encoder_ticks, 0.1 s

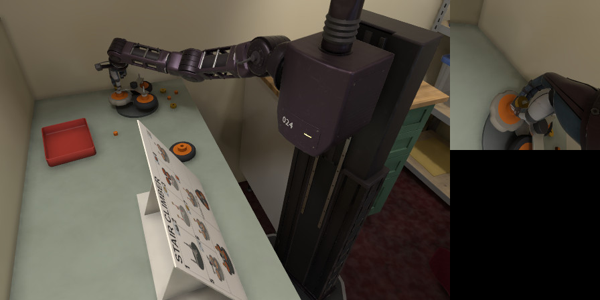R joints 10 62 30 48 15 -72 50, 268 -755 104, 0 1 -100, -14 -99 -1, 20, tips 14 24 104, 20 56 105, 5 56 104, -8 34 52, -18 34 47. Torso joints 708. Base. Camera 629 371 746, -47 -60 -65, -80 61 2
2162,2754,2390,2593,2214,1225,2616,20,14,24,104,20,56,105,5,56,104,-8,34,52,-18,34,47,708,0,0,2048

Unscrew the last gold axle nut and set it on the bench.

2023,2756,2521,2618,2427,1340,2249,4,15,38,100,19,48,103,5,50,102,-8,34,50,-17,34,46,708,0,0,2048
